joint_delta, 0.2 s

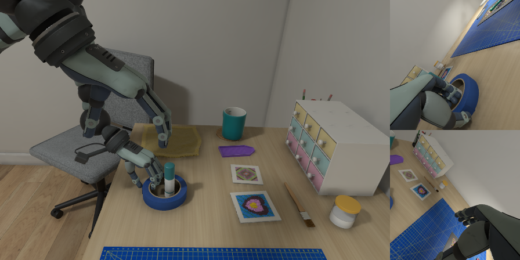R joints 152 10 57 100 58 -20 -2, 502 -44 1035, 0 0 -100, 100 0 0, 81, tips 13 -10 103, 18 89 104, 3 90 105, -11 90 102. L joints 129 9 -3 126 -26 42 -40, 491 161 768, 24 -8 -97, -91 32 -25, 27, tips 12 -17 105, 17 -58 106, 4 -55 106, -11 -58 103. Torso joints 602. Camera 577 -349 1208, 5 88 -48, 100 -3 5

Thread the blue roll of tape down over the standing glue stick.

R500500500500500500500500 L539499495522507485509501t500498500i501499500m500497500r500498500
